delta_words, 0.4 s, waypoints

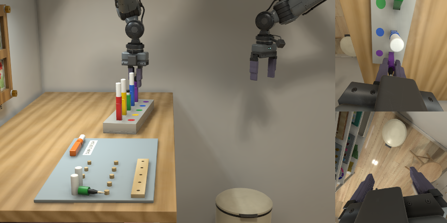R 366 297 1732, 0 100 0, 77 0 64, 94. L -123 330 1730, 0 100 0, -98 0 21, 19. Base. Camera 437, 0 25 97, 100 0 0

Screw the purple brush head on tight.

R right 0 L right 1 near 1 tipaway 0 open 10 B500500500
